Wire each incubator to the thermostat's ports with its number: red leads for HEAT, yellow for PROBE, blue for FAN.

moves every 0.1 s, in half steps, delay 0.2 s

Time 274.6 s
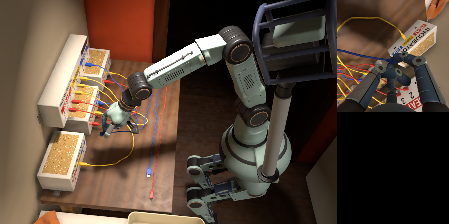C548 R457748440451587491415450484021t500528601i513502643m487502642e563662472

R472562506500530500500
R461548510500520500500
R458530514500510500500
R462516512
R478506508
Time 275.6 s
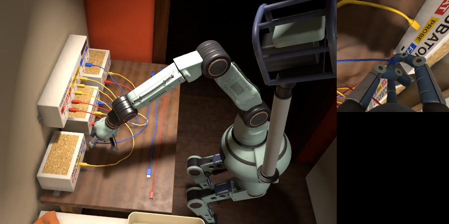C548 R445765443450587504414450506021t500528602i513502643m487502642e549671467

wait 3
R499510492501502502500
R496520484502502506500
R493530477501500508500
R493536475501500508500
R492528484
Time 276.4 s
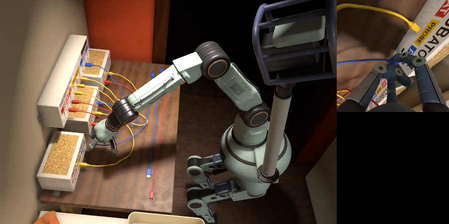C548 R444768441448585505415448506021t500528601i513502643m487502642e548673465

R493514494
R494504500
R492500501
R492500501
R492500501
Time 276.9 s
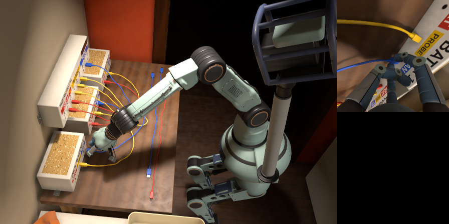C548 R442773438446584505416445506020t500528602i513502643m487502642e545675464

R489500500
R487500500
R488502502
hold
hold
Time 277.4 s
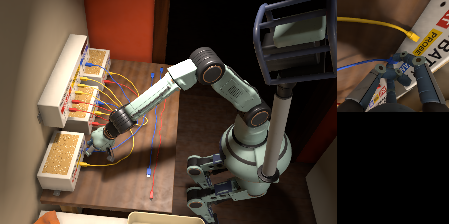C548 R441773438446584505416445506020t500528602i513500641m487499641e544676464

hold
R494502500
hold
hold
hold
R500502500
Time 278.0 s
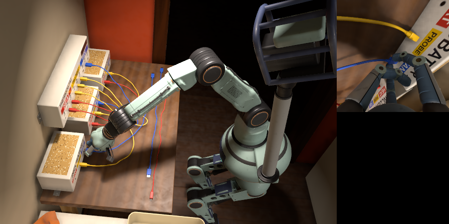C548 R441773438446584505416445506020t500528602i514499641m487498641e544676464

R509502501
R518500502
R525494504
R516478513499500496500
R504468522497500493500
R496468525497498493500
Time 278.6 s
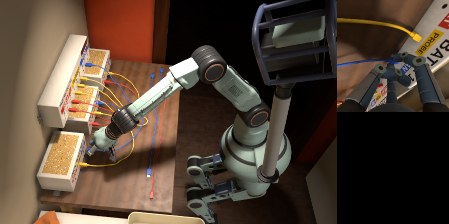C548 R445772439446584505416446506020t500528602i513501642m487501642e547673465

R497476520500498494500
R497486510
R499494503
hold
hold
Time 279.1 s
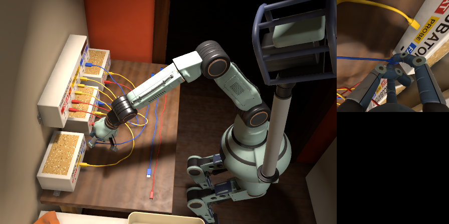C548 R444766444450586504414450506020t500528602i513501642m487501642e549672467

hold
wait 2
R499510492499500503500
R498520484500500506500
R497530475503500507500
R495534470502500510500
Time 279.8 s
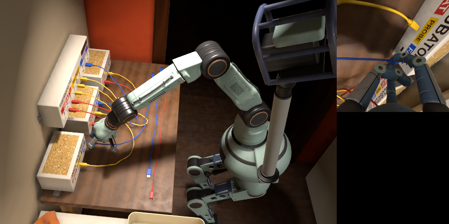C548 R444768442448585504415448506020t500528602i513501642m487501642e548672467

R494526479
R493514492
R492506501501500502500
R492502501
R494498500
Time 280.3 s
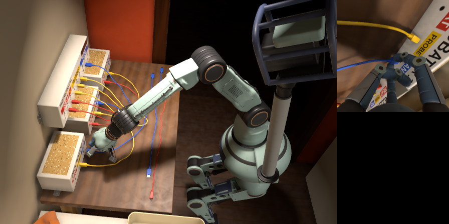C548 R442773438444583504417444506020t500528602i513501642m487501642e545675464

R494498500
R490500502
R485500501
hold
R490502502
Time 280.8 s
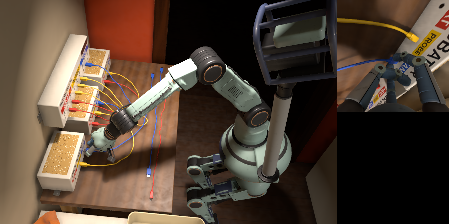C548 R441773438444583505418444506020t500528602i513500641m487498641e544676464

hold
R493504503
hold
hold
R501502502
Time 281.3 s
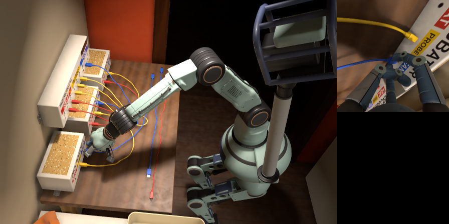C548 R440773438444583505418444506021t500528602i514499641m487497640e544676463

R509502501
R518502502
R523494504499500498500
R516480515500500494500
R505468526498500490500
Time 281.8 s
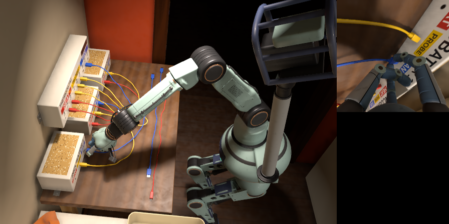C548 R444772438444583504417444506020t500528602i513502642m486500642e547674464

R499468526498500490500
R497474520499500492500
R497486510
R499494503499500498500
hold
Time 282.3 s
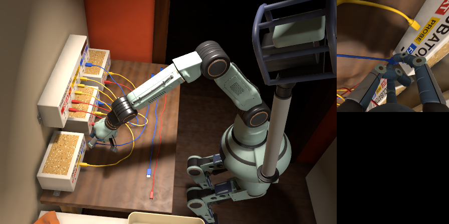C548 R444766444450587504414450506020t500528601i513502642m486501642e549672467

hold
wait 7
R499500503
hold
hold
hold
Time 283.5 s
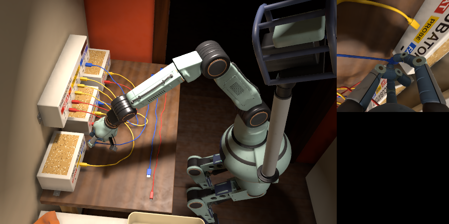C548 R444765444450587504413450506020t500528602i513502642m486501642e548672468

hold
R499510492503500503500
R498522484505498507500
R497532475505494509500
R498536471506494511500
R495526481
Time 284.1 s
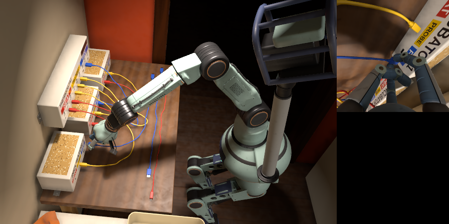C548 R444770441447585505415447503020t500528602i513502642m486501642e547673465

R493514492501498504500
R492504501
R494502500
R494500500
R494500500
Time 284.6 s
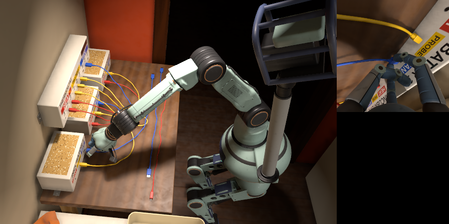C548 R442773438444582505417444501020t500528602i513502642m486501642e545675464

R490500502
R485500501
R485500501
R490502502
hold
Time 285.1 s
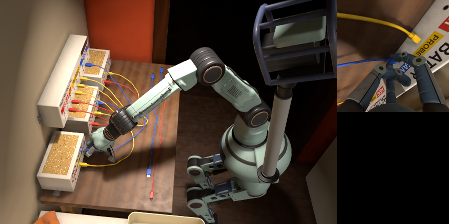C548 R440773438444583505417444501021t500528602i513499641m487497640e544676463

hold
hold
R496502501
R503502501
R506502500
R511500496
